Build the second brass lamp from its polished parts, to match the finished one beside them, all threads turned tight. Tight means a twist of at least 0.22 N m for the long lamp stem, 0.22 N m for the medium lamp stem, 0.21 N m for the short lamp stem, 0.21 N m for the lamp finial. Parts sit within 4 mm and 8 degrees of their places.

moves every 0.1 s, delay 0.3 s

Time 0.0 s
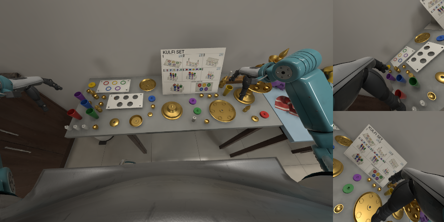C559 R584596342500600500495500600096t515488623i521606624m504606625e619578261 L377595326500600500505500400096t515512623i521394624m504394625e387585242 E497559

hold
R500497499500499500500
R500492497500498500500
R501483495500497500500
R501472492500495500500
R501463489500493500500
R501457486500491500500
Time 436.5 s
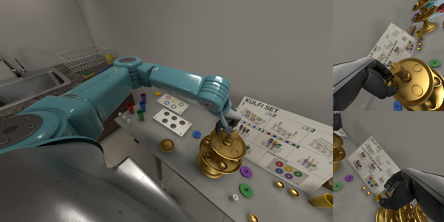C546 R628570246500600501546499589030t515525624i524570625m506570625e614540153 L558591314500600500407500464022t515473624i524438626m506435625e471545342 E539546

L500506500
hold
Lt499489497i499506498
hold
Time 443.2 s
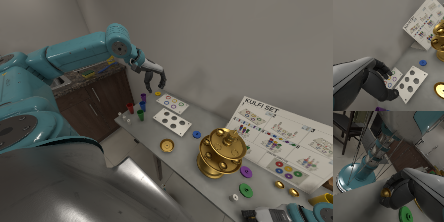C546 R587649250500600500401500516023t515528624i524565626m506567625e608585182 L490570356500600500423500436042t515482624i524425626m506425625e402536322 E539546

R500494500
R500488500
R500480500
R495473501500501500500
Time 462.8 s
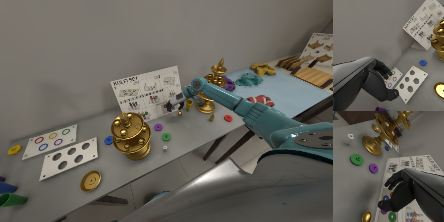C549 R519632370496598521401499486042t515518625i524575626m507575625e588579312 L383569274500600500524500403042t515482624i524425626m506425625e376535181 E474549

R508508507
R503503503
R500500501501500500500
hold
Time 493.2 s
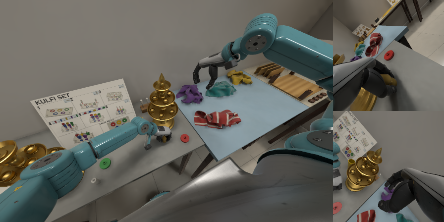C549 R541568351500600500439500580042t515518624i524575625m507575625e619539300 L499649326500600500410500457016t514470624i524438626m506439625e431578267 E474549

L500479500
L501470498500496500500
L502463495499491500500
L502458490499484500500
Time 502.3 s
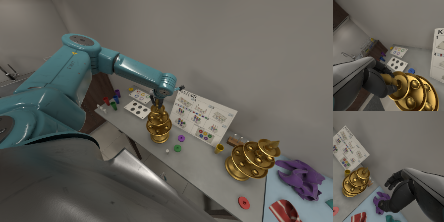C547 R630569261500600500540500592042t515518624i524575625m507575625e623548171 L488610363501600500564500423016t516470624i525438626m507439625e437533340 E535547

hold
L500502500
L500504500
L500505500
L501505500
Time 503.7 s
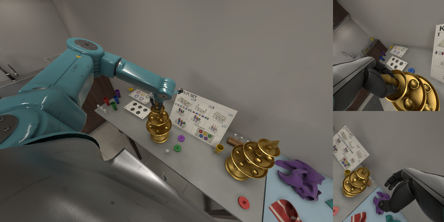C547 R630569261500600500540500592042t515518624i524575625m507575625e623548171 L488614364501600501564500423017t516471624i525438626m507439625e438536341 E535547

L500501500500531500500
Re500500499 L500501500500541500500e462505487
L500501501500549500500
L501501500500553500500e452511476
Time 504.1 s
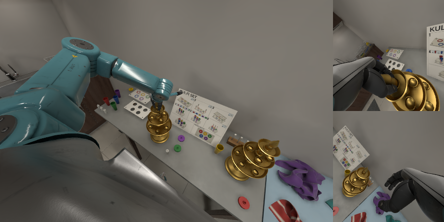C547 R630569261500600500540500592042t515518624i524575625m507575625e623548171 L488614364501600500544500410017t517471625i525438626m507440625e432534339 E535547

L501501500500552500500m499509496
L501501500500548500500
L500501500499544500500
L500501500499539500500
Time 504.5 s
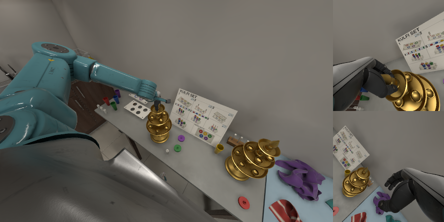C547 R630569261500600500540500592042t515518624i524575625m507575625e623548171 L489614364500600500474500403016t517471625i525438626m507440625e413538330 E535547

L500501500500534499500
L500501500500530499500
L500501500500529500500t502471488i496521491
L501501500500529501500
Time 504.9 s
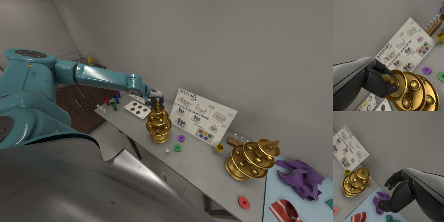C547 R630569261500600500540500592042t515518624i524575625m507575625e623548171 L489614364500600499419500442016t517470625i525438626m506440625e407537326 E535547

Re500500499 L501501500500530501500e509507506
L501501500500532500500
L500501500500535500500e514512509
L501500500500543500500
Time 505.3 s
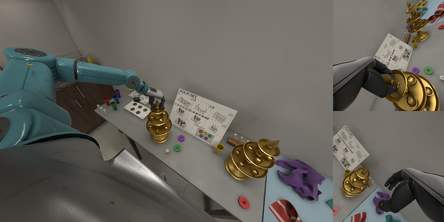C547 R629569261500600500540500592042t515518624i524575625m507575625e623548171 L489614365499600499402499481016t517470624i526439626m506440625e409538328 E535547

L501501499500551500500
L501501499500554500500
L501500499500554500500t501471489
L501500499500553501500e551503517
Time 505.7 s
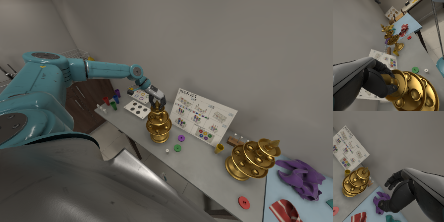C547 R629569261500600500540500592042t515518624i524575625m507575625e623548171 L489614364499600499405500532015t517470624i526439626m506440625e419542334 E535547

L501500499501553501500
L501500498501554501500e548498510
L500500498501552501500
L500500499501546501500
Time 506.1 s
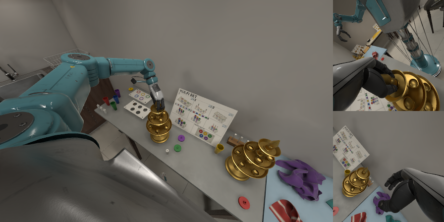C547 R630569261500600500540500592042t515518624i524575625m507575625e623548171 L489614364500600500465500594016t516470624i526440626m506440625e439545340 E535547

L500500499501534501500e522496503
L501500499500518501500
hold
hold
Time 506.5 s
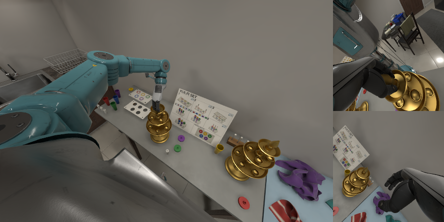C547 R629569261500600500540500592042t515518624i524575625m507575625e623548171 L489614363500600500525500597016t516471624i526440626m506440624e451544342 E535547

hold
Lt501482494i496512495m500505498
Lt500497500i499502500m500501500
Lt500501500i500499500m500499500
Lt500501500i500499500m500498500
Lt499501500i500498500m500497500
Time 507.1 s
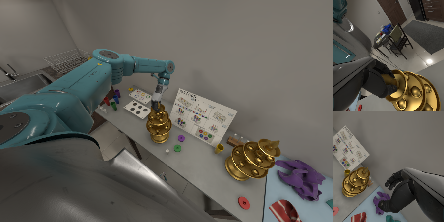C547 R630569261500600500540500592042t515518624i524575625m507575625e623548171 L489614363500600499534501594017t516471625i526439626m506440625e453543342 E535547

L500500501t499501500i500498500m500497500
Lt499505499i500491499m500493500
L499500501t499508499i499489499m500489500
Lt499505499i498491499
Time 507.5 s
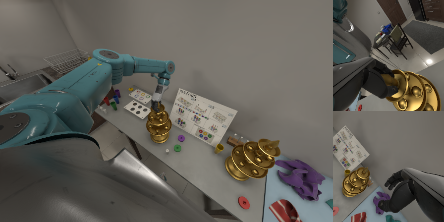C547 R629569261500600500540500592042t515518624i524575625m507575625e623548171 L490614363500600499534501594023t516474625i526436626m506437625e453543342 E535547

Li498496500
hold
hold
L500498500501498500500
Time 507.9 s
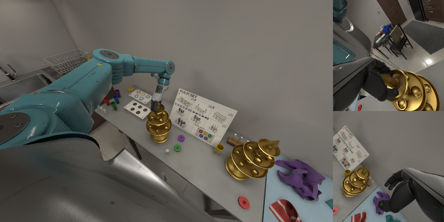C547 R629569261500600500540500592042t515518624i524575625m507575625e623548171 L489614363500600500534500594039t515481624i525426625m506427625e453543342 E535547

L500495500500493500500
L499492501500485500500
L499491501500473500500
L499490500500462499500
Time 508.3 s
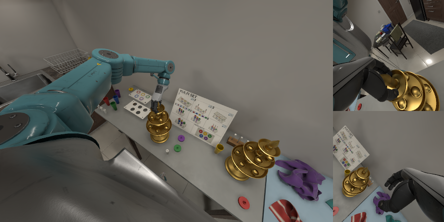C547 R629569261500600500540500592042t515518624i524575625m507575625e623548171 L489613364500600500527500596039t515481624i524426625m506426625e452543342 E535547

L498491500500454499500e462494495
L498492500500449499500
L499495500500448499500
L500499499500448499500
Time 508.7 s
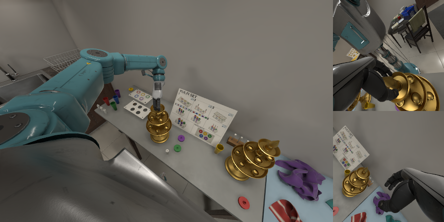C547 R629569261500600500540500592042t515518624i524575625m507575625e623548171 L489610364500600501478499598039t515481624i524426625m506426625e440542341 E535547

L501500500500447499500e454495481
L500500500500448499500
L500500499500450499500
L500500499500453499500
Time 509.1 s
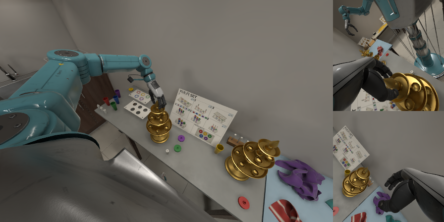C547 R630569261500600500540500592042t515518624i524575625m507575625e623548171 L489608364499600501416499554039t515481624i524426625m506426625e420540334 E535547

L501500499500459499500
L501500500500464499500
L501500500500466499500
L501500499500466500500
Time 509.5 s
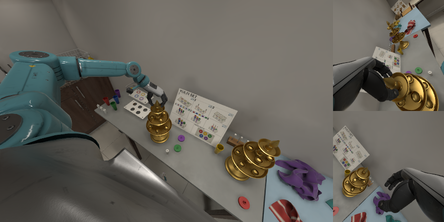C547 R630569261500600500540500592042t515518624i524575625m507575625e623548171 L489608364499600501401499488039t515481624i524426625m506426625e408539326 E535547

L500500499500466500500
L500500500500465500500
L501500501500461499500
L501499502501456499500
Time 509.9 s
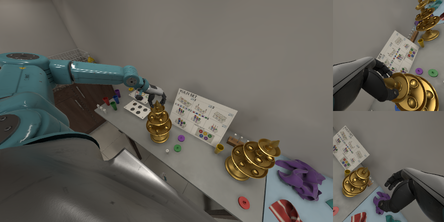C547 R629569261500600500540500592042t515518624i524575625m507575625e623548171 L489608363499600500423499436039t515481624i524426625m506426625e405539324 E535547

L501499502501451500500e527499520
L501500501500448500500
L501500501500448500500
L500500501500448501500e546503522
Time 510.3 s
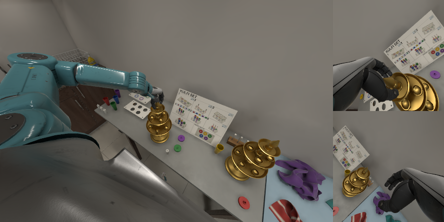C547 R630569261500600500540500592042t515518624i524575625m507575625e623548171 L489608364500600500470500405039t515481624i524426625m506426625e412540329 E535547

L500500500500451501500
L500500500500458501500e538502513
L500501499499472501500
hold
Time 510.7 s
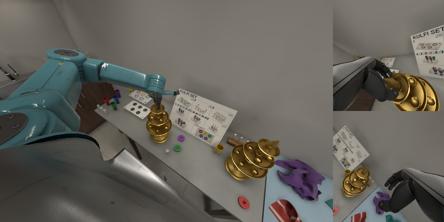C547 R630570261500600500540500592042t515518624i524575625m507575625e623548171 L489608364501600500543500410039t515481624i524426625m506426625e429541338 E535547

hold
hold
L500500500500500500500i500501500
L500500500t500496501i500505500m500504501
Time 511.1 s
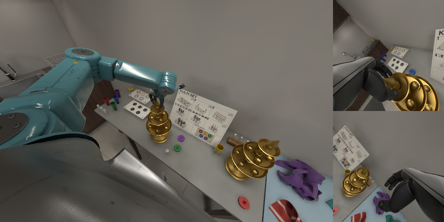C547 R630569261500600500540500592042t515518624i524575625m507575625e623548171 L489608364500600500564500423039t515481624i524426625m506426625e435541340 E535547

hold
Lt500496500i500505500m500505500
Lt500495500i500505500m500506500
Lt500495500i500505500m500506500
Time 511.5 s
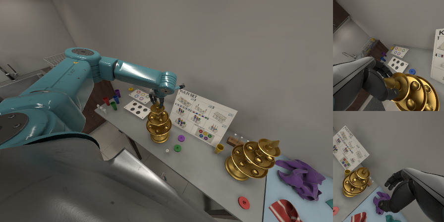C547 R629569261500600500540500592042t515518624i524575625m507575625e623548171 L489608364500600500564500423032t515477625i524430625m506430626e435541340 E535547

Lt500496500i500505500m500505500
Lt500495500i500505500m500501500
Lt500495500i500501500
Lt500495499i499502499m500504499
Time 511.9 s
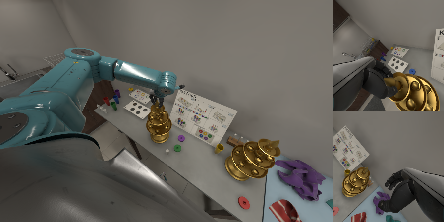C547 R629569261500600500540500592042t515518624i524575625m507575625e623548171 L489608364500600500564500423023t515473625i524435626m506435626e435541340 E535547

Lt500490497i499505498m500507497
Lt501487496i499508498m500509497
hold
Lt501486496i499508498m500509497
L500500500500502500500
L500500500500510500500m499509497
L501500500500520500500t501485496
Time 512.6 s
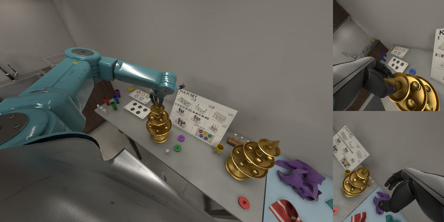C547 R630569261500600500540500592042t515518624i524575625m507575625e623548171 L489608364500600500564500423019t516471624i524437625m507436626e435541340 E535547

L501500500500534500500
L500500500500546500500i498508498
L500500499500553500500e453496479
L500500499500555500500
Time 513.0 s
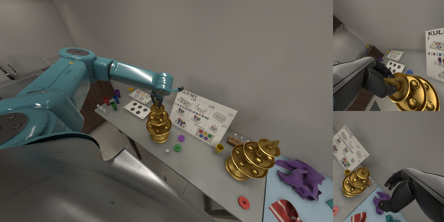C547 R629569261500600500540500592042t515518624i524575625m507575625e623548171 L489608364499600499530500405019t516471624i524437625m506437626e429541338 E535547

L500500499500552499500
L500500499500549499500
L500501499499545500500
L500500499499540500500
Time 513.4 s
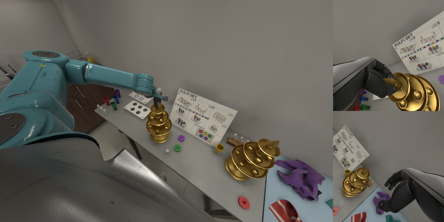C547 R630569261500600500540500592042t515518624i524575625m507575625e623548171 L489608364499600500454500411019t516471624i524437626m506437626e410540328 E535547

L500500499500536499500
L500501500500534499500
L500501500500534500500e506496506
L500500500500535501500
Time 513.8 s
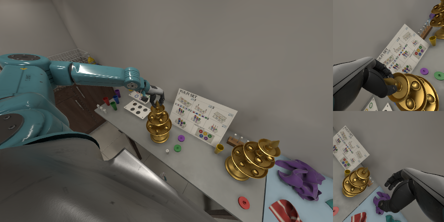C547 R630569261500600500540500592042t515518624i524575625m507575625e623548171 L489608364500600500413500451019t516471625i524437626m506437626e405539324 E535547

L500500500500536500500
L500501500500541500500t499484495
L500500500500548500500
L500500500500553500500
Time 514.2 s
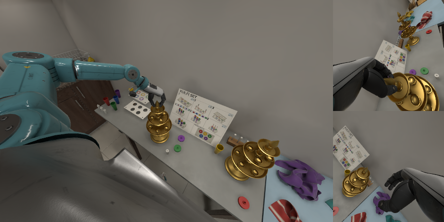C547 R630570261500600500540500592042t515518624i524575625m507575625e623548171 L489609364499600500400499501019t516471625i524437626m506437626e408539327 E535547

L500500500500555500500
L500500500500556500500
L501500500500556500500
L501500500501555501500e550499514
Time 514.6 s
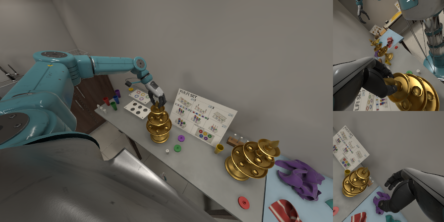C547 R630570261500600500540500592042t515518624i524575625m507575625e623548171 L489609364501600500430500571019t516471624i524437626m506437626e423542335 E535547

L501500500501555501500
L501500500501550501500e537495505
L501500500501542501500
L501500500501527501500
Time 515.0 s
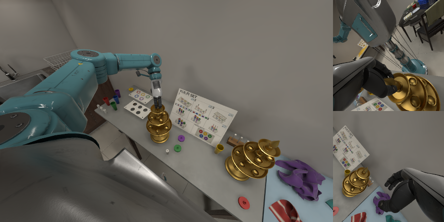C547 R629569261500600500540500592042t515518624i524575625m507575625e623548171 L489608364501600500503500600019t516471625i524437626m506437626e443542341 E535547

hold
hold
Lt498487496i499506498m500506497
Lt499494499i500503499m500503499
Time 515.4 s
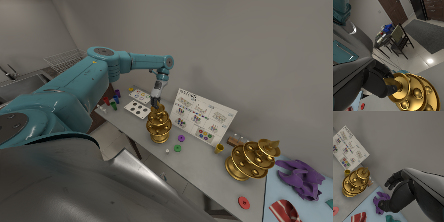C547 R630569261500600500540500592042t515518624i524575625m507575625e623548171 L489608364501600500534500594019t516471625i524437626m506437626e451541342 E535547

Lt500501500i500499500m500499500
Lt500501500m500499500
L500500500t500501500i499498500m500498500
Lt500502500i500498500m500498500
Lt499504500i500495500m500495500
Lt499509500i500491500m500491500
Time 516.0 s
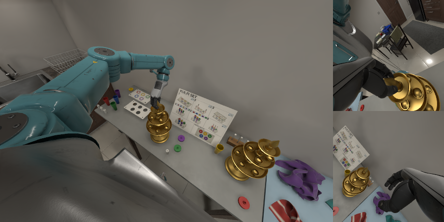C547 R630569261500600500540500592042t515518624i524575625m507575625e623548171 L489608364501600500534500594023t517473625i524436626m506436626e451541342 E535547

Lt499506500
Lt499503500
Lm501499500
hold
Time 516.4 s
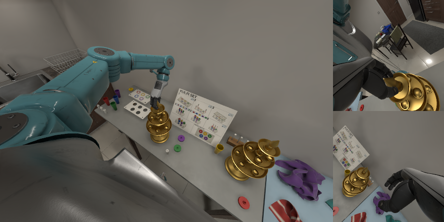C547 R630569261500600500540500592042t515518624i524575625m507575625e623548171 L489608364501600500534500594036t516479625i524429626m506429626e451541342 E535547

hold
L500500500500496500500
L500500500500490500500
L500500500500478500500
L500500500500467500500e482500499
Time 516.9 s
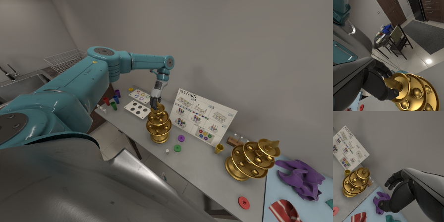C547 R629569261500600500540500592042t515518624i524575625m507575625e623548171 L489608364500600500530500595040t515481625i524426626m507426626e450541342 E535547

L499500500500457500500
L499500500500451499500
L499500499500449499500e455498490
L500500499500448499500
